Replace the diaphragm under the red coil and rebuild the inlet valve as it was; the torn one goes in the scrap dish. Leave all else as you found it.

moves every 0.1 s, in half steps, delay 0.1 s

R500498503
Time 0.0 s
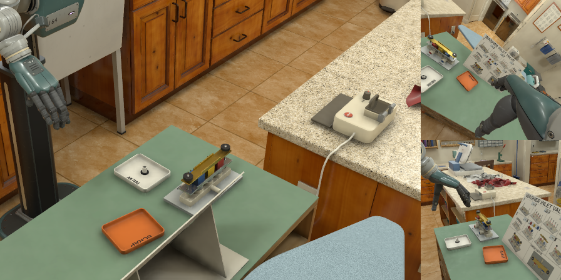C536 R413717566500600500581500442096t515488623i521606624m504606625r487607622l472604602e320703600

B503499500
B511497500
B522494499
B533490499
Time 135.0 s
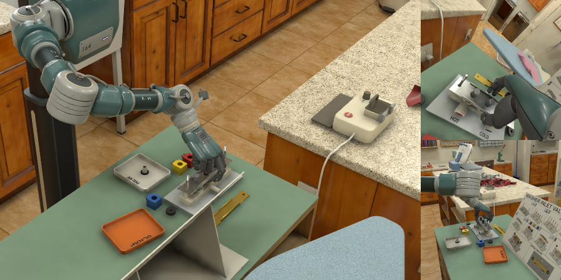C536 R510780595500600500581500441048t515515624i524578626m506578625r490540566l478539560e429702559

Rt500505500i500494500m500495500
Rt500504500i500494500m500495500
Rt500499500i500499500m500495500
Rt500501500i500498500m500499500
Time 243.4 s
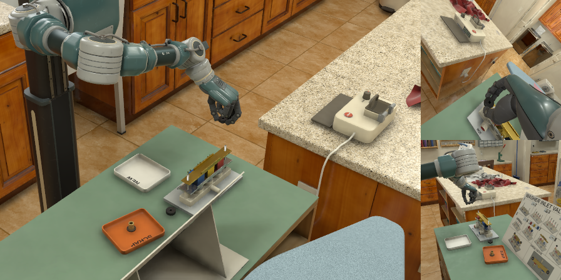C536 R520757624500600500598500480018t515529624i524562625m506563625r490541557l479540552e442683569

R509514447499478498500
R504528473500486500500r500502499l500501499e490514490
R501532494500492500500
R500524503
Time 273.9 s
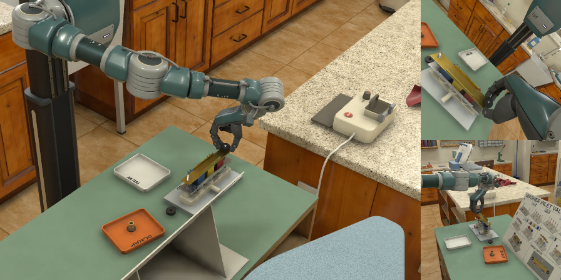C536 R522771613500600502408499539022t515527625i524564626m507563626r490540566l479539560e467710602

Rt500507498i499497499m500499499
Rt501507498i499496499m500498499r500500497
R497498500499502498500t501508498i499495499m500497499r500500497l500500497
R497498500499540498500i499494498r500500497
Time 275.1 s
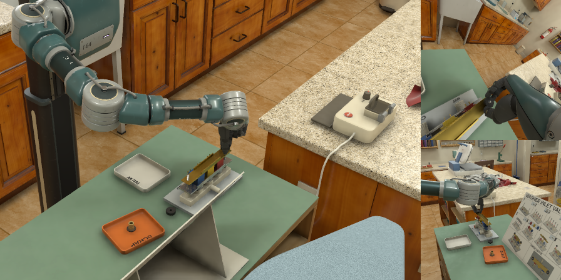C536 R522771612500600499521501598018t513530624i524563626m506563625r490540558l479541552e441714569

R497498505502584499500e458458467
R497498505500572500500r500501499
R497498505500566500500e493446491
R495498507500564500500
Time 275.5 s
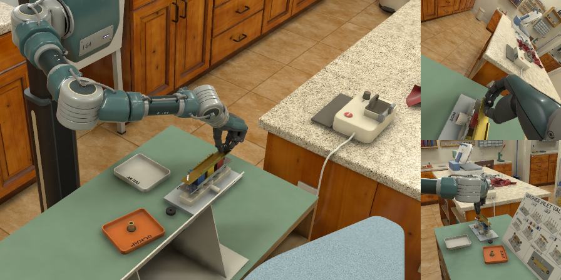C536 R522771612500600500574500567018t514530624i524563626m506563625r490541557l478541551e432706561

R495498507500564500500
R495498507500564500500
R496498508498564501500
R496498508498574501500
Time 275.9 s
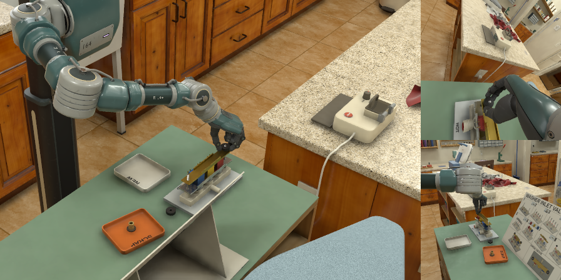C536 R522771612500600501596500527018t514530624i524563626m506563625r490542556l478542551e432699561

R498498507497590500500e536518523
R499498508497604500500
R501498507497616500500e573518554
R502498506498622501500
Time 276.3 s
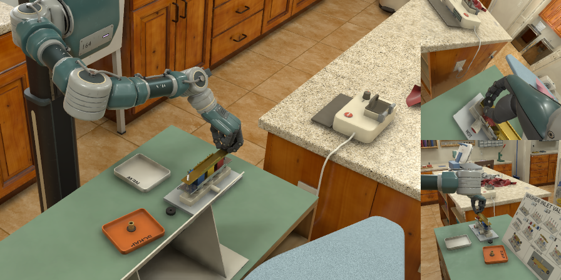C536 R522771612500600500594500465018t515531624i524564626m506563625r490542556l478542551e438703565

R502498506498624501500e582526578
R501498504498624501500t503508498i499494499m500496499r500501500
R501498504497624502500t501502500i500499500m500499500r500501500e567526585
R501498504497590502500t501500500i500502500m500501500r500499500
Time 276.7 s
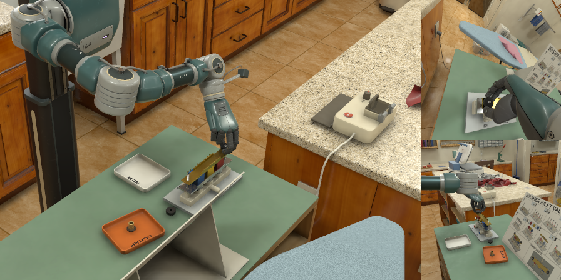C536 R522771612500600501533501406018t514529625i524563626m506563625r490542556l478542551e453708579

R501496504497500500500t500499500i500502500m500502500r500499500
R498496504500422500500t500499500i500503500m500502500e467472452
R497494502500388500500t500497500i500503500m500502500
R495496504500382500500t500496500i500504500m500503499e440462430
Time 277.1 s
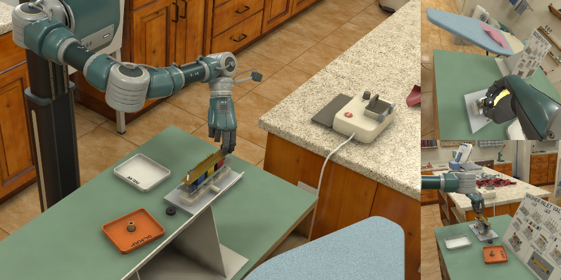C536 R522771613500600500522501403023t515528625i524565626m506566626r490541557l478542551e455707582

R495498504500382500500
R497498502502384499500r500499504l500499501e423476436
R498498504502386499500l500498505
R498500504502392499500r500501505l500499504
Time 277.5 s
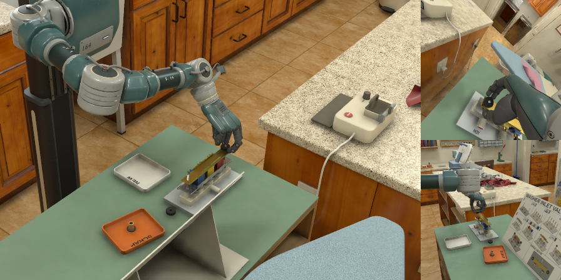C536 R522770613499600500588501452030t514524625i524569626m506569625r490541557l478541552e442701568

R498504501502410499500m500500501r500500505l500499503e460482473
R500500500502426499500l500500502
R500500503502432499500t501503500i500497500r500499504l501499504
R501500502502436499500t501507500i500493500m500495500
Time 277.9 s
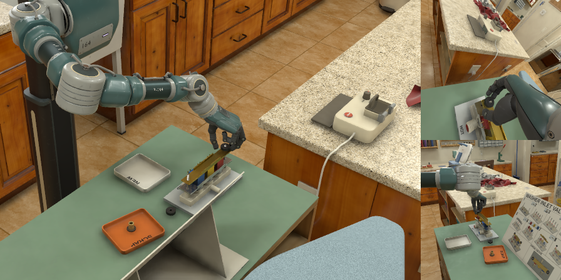C536 R521771613499600499598501518030t514524625i524569626m506569626r490541564l478540556e433696562

R502500499502438499500m500494500
R501500502502438499500t500506500i500494500m500494500e496548498
R500500503502440499500t500503499i500498499m500499499e496576501
R498500504502460499500t499509497i499496498m500498498r500500498l500500499
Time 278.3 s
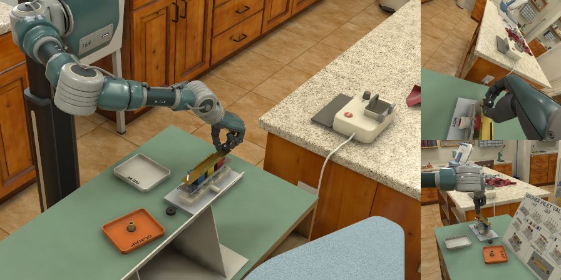C536 R522770612500600500581500559020t516529625i524563626m506565626r490540566l479539559e432699561

R498502504500482500500t500514495i499494497m500495497r500500497l500500497
R498500504t500515496i499493498m500494498l501500497
Rt500514496i499493498m500494498r500500497
R500498503500504500500t500515495i499492498m500493497r500500497l501501497
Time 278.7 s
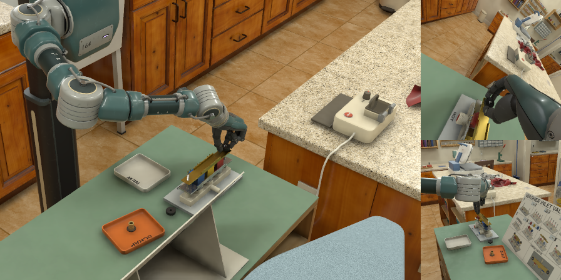C536 R521771612500600500568500573018t516531624i524562625m506565625r490540563l479539557e432706562

R500500503498526501500t500516495m500492497
R500500503498552501500r500500497
R500500503498566501500t501516495r500500497l500500498e489486493
R500500503500568500500e489524496
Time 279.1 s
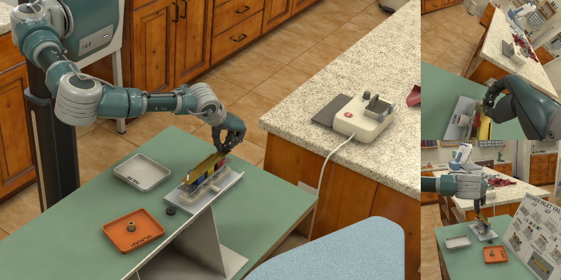C536 R521771612499600500581501559018t515531624i524562625m506565625r490540560l479540554e432703561

R501500502499552498500
R501498502499526498500t503516495r499501498l500501499e498520501
hold
hold
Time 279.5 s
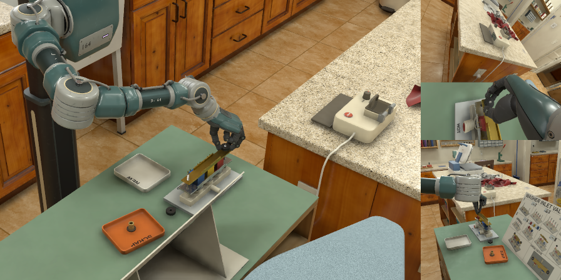C536 R521771612500600500596500528018t515531624i524562625m506565625r490540558l479540553e430706560

Rr500501499l500501499
Rt500508498i499496499m500497499
Rt499500500i500501500m500501500r500499500l500499500
Rt500499500r500499501l500499501
Rt500499500i500502500m500502500
Rt500498500i500502500m500502500
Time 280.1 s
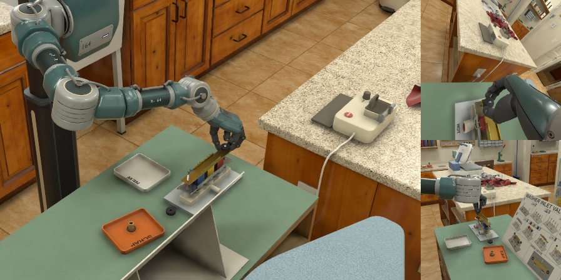C536 R522771612500600500596500527021t515529625i525564625m506566625r490540557l478540552e430707560

R500500503i500502500m500502500
Rm500501500
Rt500499500i500502500m500499500r500500502l501500502
R498500504500500497500i499502500m500499500r500500504l500500503
R498502501502500493500t500501500i499499500r500500507l501499507
R498502501504500492500t500505500i499494500m500495500r500500507
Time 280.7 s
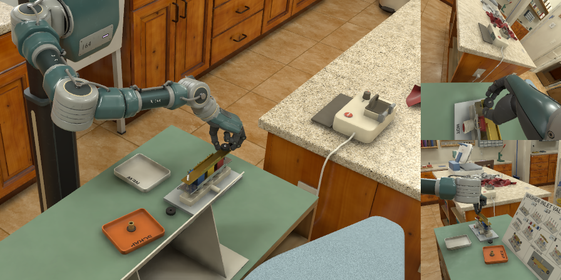C536 R522771612501600500596499527025t515527624i524567625m506567625r490540560l478540555e430707560

Ri500495500
Rt500502500i500495500m500495500r500500502
R500500503t500508498i499495499m500497499
Rt502521493i498490496m500492496r500500497l500500498
Rt503532486i497485494m499486493
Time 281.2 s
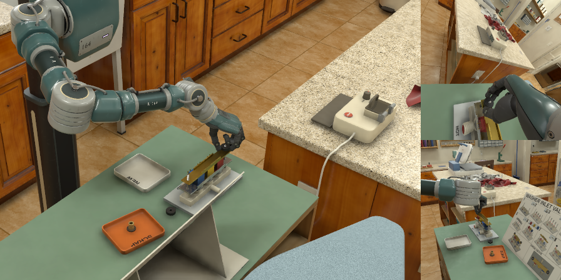C536 R522771612504600502596495527020t515529625i524563626m506564626r490540566l479539560e428708560

R500500503498516501500t504534485i498483493m499485493r500500497l501500497
R500500503498542501500m499485493r500500497
R501500504499562498500t504532486r500500497l501501498
R501500504499568498500i496483494r500500497l500500498
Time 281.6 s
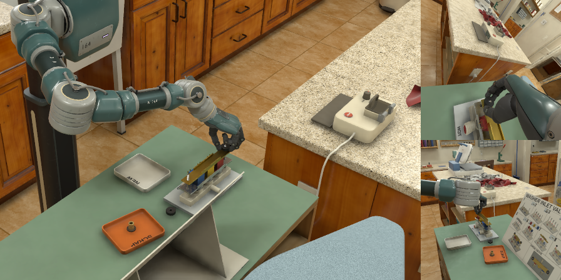C536 R521771612504600501599496514016t515532624i525562625m506563625r490540563l479539557e429710560

R502500503500568500500r500500497l500500498e533518522
R502500503498568501500
R502498503497552500500r500501497l500501498
hold
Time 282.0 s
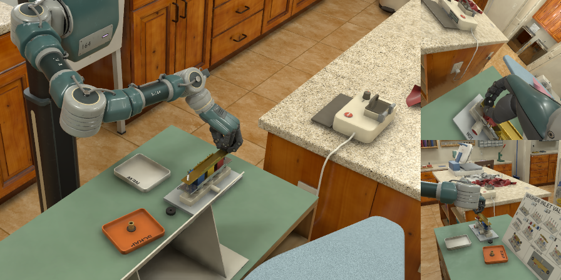C536 R522771612504600499594496466016t515531624i524562625m506563625r490540559l479540554e435714565

hold
R500500500498504501500r500501499l500501498
R501500502498528501500
R501500502500552500500
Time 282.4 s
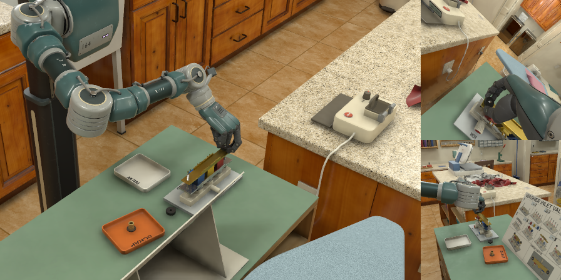C536 R522771612504600498589495455016t514531624i524562625m505563625r490541557l479541552e437715566

R501500502500564500500t505531487m500486494r499501499e547510540
R501500502498568501500
R501500502498568501500
R501500502498564501500
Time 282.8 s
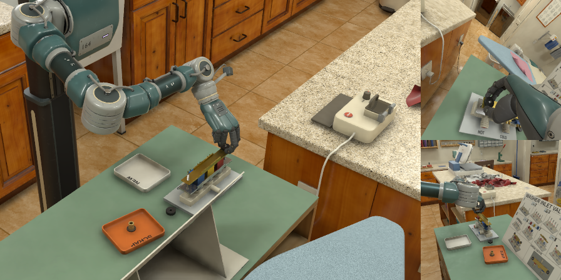C536 R522771613503600497563496423016t514531624i524562625m506563625r490542556l478542551e445718574

R500500500498542501500t508529488i497486495m499486494r500501499
Rt510528489i497487495
R498498501500492500500t512528489i497488495
Rm500486494
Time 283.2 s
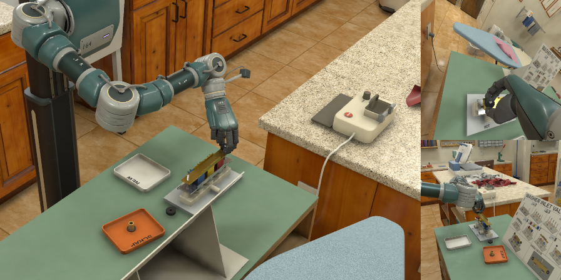C536 R522771613502600496537495407016t510531624i524560625m506564625r490543556l478542551e451721580

hold
R498500501500500500500
hold
R497500500500512500500t512530488i498486495m499485493
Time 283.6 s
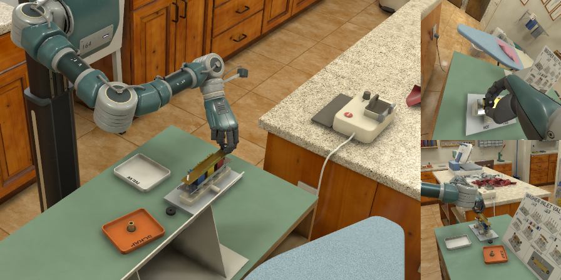C536 R522771613503600496542496409017t511531624i524561625m506564625r490543556l478542551e450721579

R496500498498538501500e523498525
R496500498498548501500e529490530
R497500500498530501500
hold
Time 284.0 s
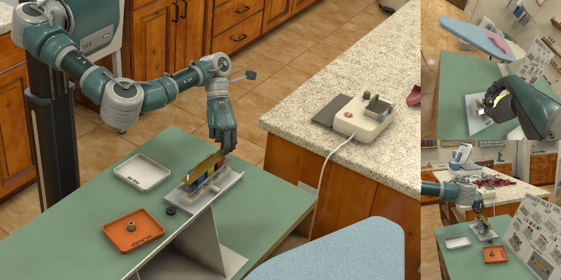C536 R522771613502600496521495402016t515531624i525560625m506564625r490543556l478542551e453720583

hold
R496500501500522500500e516484513
R497500500500538500500e527474524
R497500500498530501500
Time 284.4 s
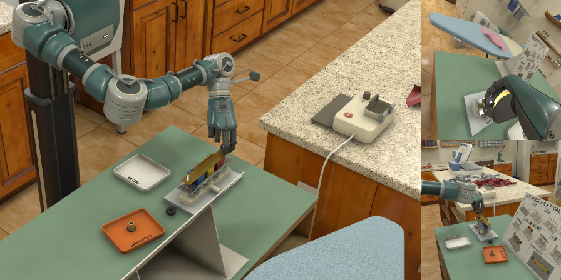C536 R522771613501600496511496401016t515531624i525560625m506564625r490543556l478542551e455719585

hold
R494500499
hold
R494500499501496502500t510529488e502484496
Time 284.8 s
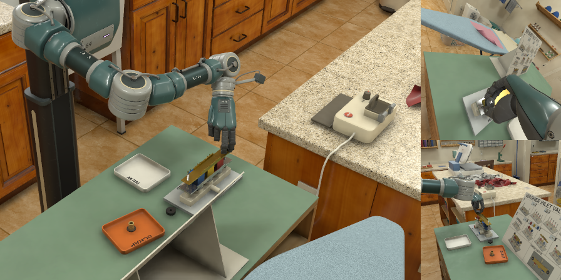C536 R523771613501600495503495400016t514531624i525559625m506564625r490543556l478542551e458717587

R494500499501462502500e489456470
R493500501500432500500t508522492i497491497m500488495
R493500501500444500500t501508498i499497499m500496499
Rt496500500i500499500m500501500
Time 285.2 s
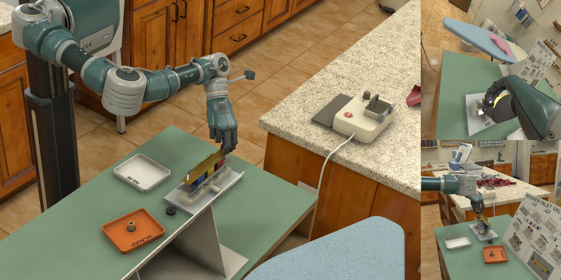C536 R522771612502600496533495406016t519531624i525561625m506563625r490543556l478542551e455710582

R497500502t494499500i500500499m500503501
Rt495499499i500501499m500503500
Rt497498499i500501499m500503500
Rt498495499i500506500m500506500r500499501l500499501
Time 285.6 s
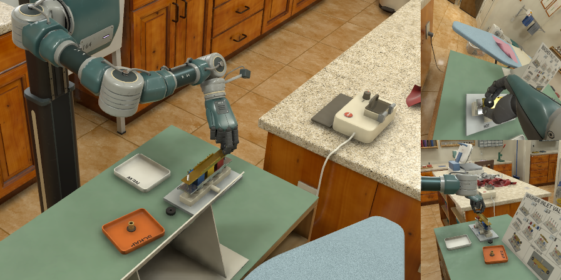C536 R522771613502600496537496407021t515528624i526563625m506566625r490543556l478542551e453710580

Rt499494500i499508500m500505500r500499502l501498503
Rt500496500i499508500m500502500r500498506l501498505
Ri499503501r500499504l500499504
Rt501501500m501499500
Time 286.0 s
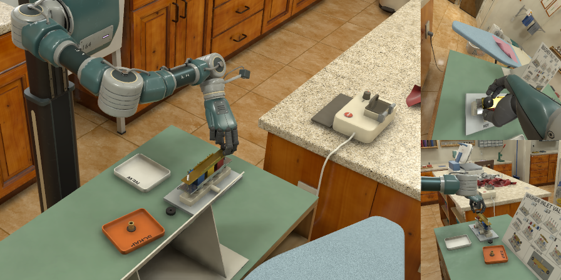C536 R522771612502600496537496407033t514523624i525571625m506571625r490541560l479539555e453710579

Ri499498500r500500502l500500502
hold
Rr500500502
Rr500500502l501500502
Rr500500502
Rr500500502
R498496501r500500502l500500501
R498484501500498500500
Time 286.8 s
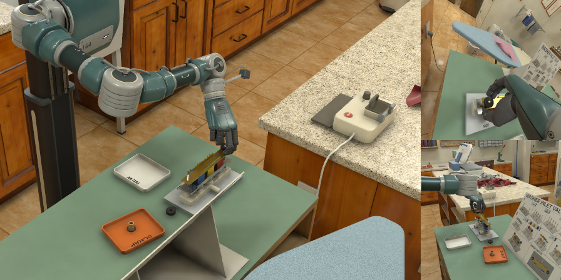C536 R522771612502600496537496407031t515524624i524569625m507570625r490541564l479539559e453710580

R498466501500496500500
R498442501500494500500e493466488
R495426497500490500500e488452482
R479436476500486500500e469456464
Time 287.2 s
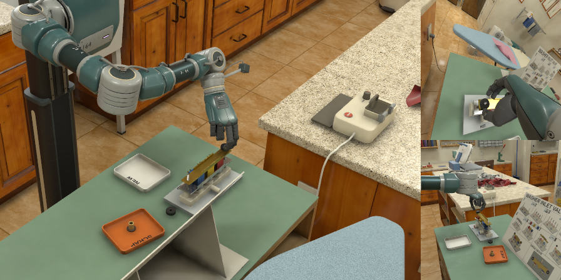C536 R521765612502600496539496408031t515524624i524569625m507570625r490541566l479539559e453706578

R458460454501484502500
R442482434501482502500
R434494423501482502500
R430500418501482502500e393490432
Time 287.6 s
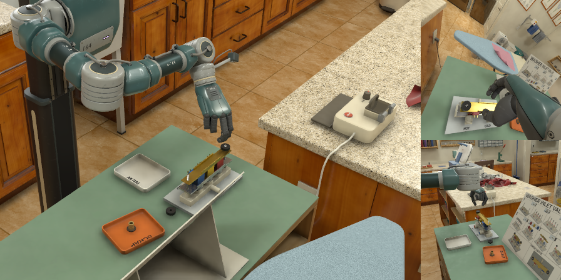C536 R514755603502600497549496413031t515524624i524569625m507570625r490541566l479539559e442699568

R430500418501482502500e386488440
R429498421501482502500e381492449
R431502422501482502500e378500459
R435502424500484500500e378500469
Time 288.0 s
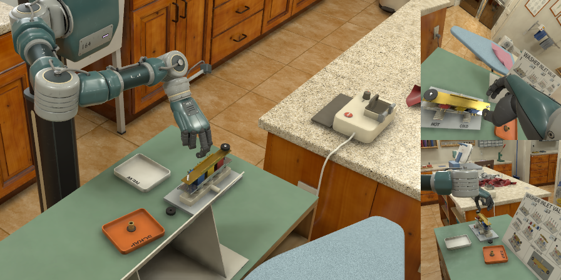C536 R499755585501600498561498420031t515524624i524569625m507570625r490541566l479539559e418698555

R441510432500484500500e390502480
R458534454501484502500e417512489
R477564475501484502500e451526496
R491590492501484502500e476534499
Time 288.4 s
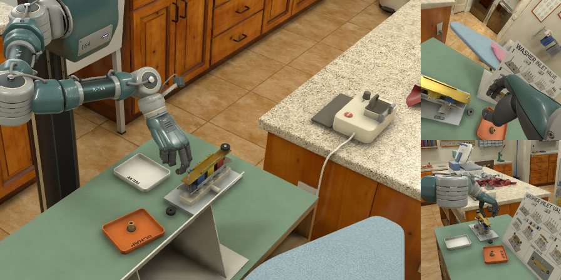C536 R487758571501600499570499428031t515524624i524569625m507570625r490541566l479539559e396698550

R497600500500482500500
R500598503500484500500
R498586504500486500500
R498562504502492499500
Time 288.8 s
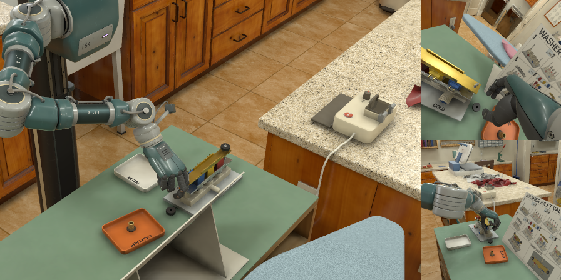C536 R486778569500600499578500438031t515524624i524569625m507570625r490541566l479539559e394706550

R498540501502496499500
R500518503
R500506503
hold
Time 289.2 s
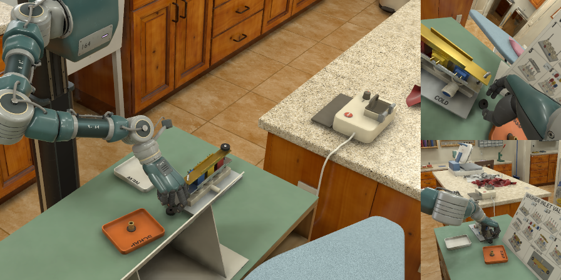C536 R486788569500600500581500441031t515524624i524569625m507570625r490541566l479539559e394711551

R500500503
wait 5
R500496503
hold
hold
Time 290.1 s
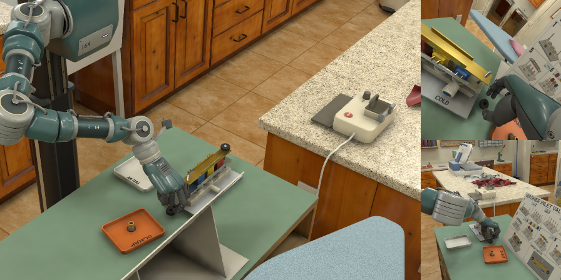C536 R486788570500600500581500441031t515524624i524569625m507570625r490541566l479539559e394711551

hold
R501514502
R502526503e512510503
R501530504e511506501
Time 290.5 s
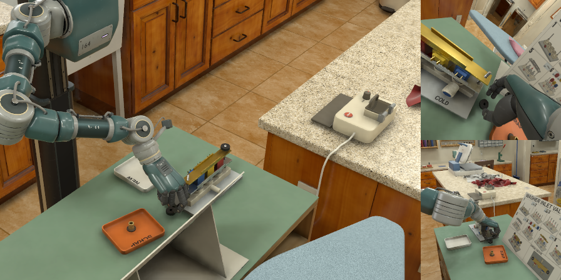C536 R487789569500600500581500441031t515524624i524569625m507570625r490541566l479539559e394712551

R500522503e507508502
R500512503
R500504503
hold
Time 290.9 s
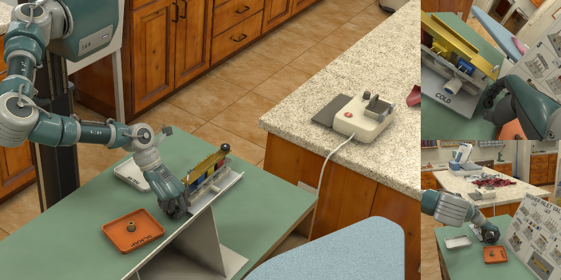C536 R487794570500600500581500441031t515524624i524569625m507570625r490541566l479539559e396713551

Rt500502500i500498500m500497500
Rt500504500i500496500m500495500
Rm500495500
Rt500504500i500496500m500495500
Rt500503500i500496500m500495500
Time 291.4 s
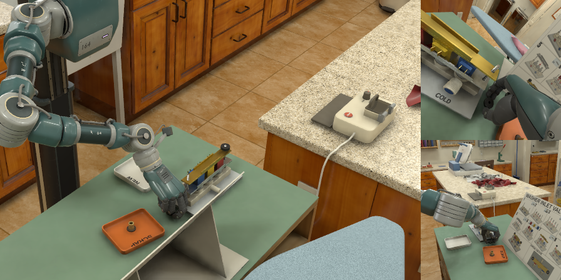C536 R487794570500600500581500441024t515527624i524566625m507566625r490541566l479539559e396713552

Rt500501500i500496500m500499500
Rt500498500i500496500
Rt500501500i500501500m500498499
Rt501507498i500499499m499495498r500500499
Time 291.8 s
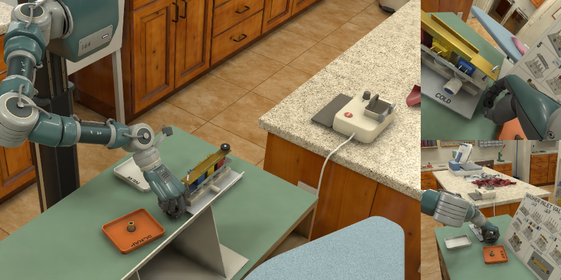C536 R487794570500600500581500441021t515527624i524563625m507564626r490541566l479539559e396713552

Rt501513497i499497499m499493498r500500497l501500497
R500496503t501509498i499497499m500496499
R500480503498496501500t500509498i499496499m500495498r500500497
R500460503498490501500i499495499m500494498r500500497l501500498
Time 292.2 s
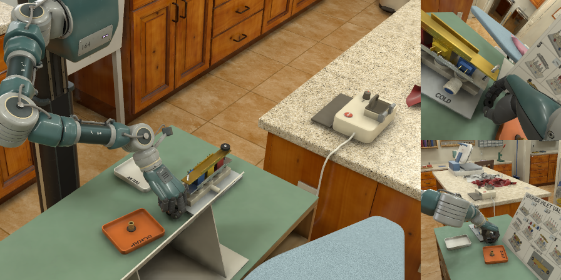C536 R487794570500600500581500441019t516529624i524563625m506563626r490541563l479539557e396713551

R500428503500482500500t500509498l500500498
R500402503502472499500t500510498r500500497l500500498
R500384503500466500500t500511497l500500498e462436494
R501384504500466500500t500512497m500494497r500501497l500501498e466436496
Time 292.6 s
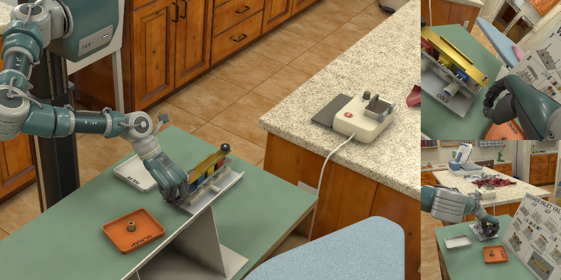C536 R487781570500600500587500452019t515529624i523562625m506563625r490540560l479539555e391706550

R505392506500466500500t501513496i499494498m500493497l500501498
R513406513500468500500r500501498l500501498
R530436528500468500500r500501498
R545468541500470500500l500501499
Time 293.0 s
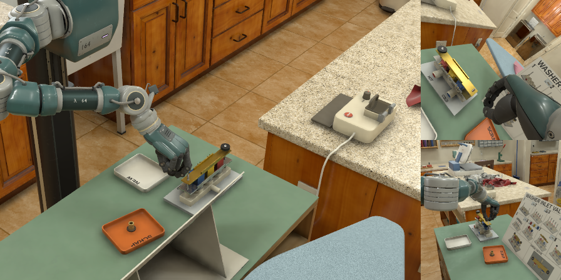C536 R488758570500600500597500474018t515529624i523562625m506563625r490541558l479540552e386695550

R545502541500474500500
R535522531500478500500r499501499l500501499e540502502
R515536519502484499500
R505536509502490499500
